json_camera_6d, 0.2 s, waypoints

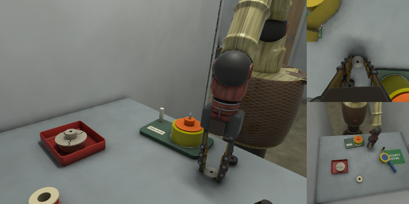R 160 182 581, -6 93 37, -84 -25 48, 39. Base. Camera 396, 6 -93 -37
{"arm": {"position": [0.160, 0.182, 0.581], "rotation": [-0.541, 0.281, -0.792, -0.838, -0.250, 0.484], "gripper": 0.039}, "base": [0.000, 0.000, 0.000]}

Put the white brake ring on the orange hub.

{"arm": {"position": [0.161, 0.168, 0.575], "rotation": [-0.541, 0.281, -0.792, -0.838, -0.256, 0.482], "gripper": 0.029}, "base": [0.001, 0.000, 0.000]}
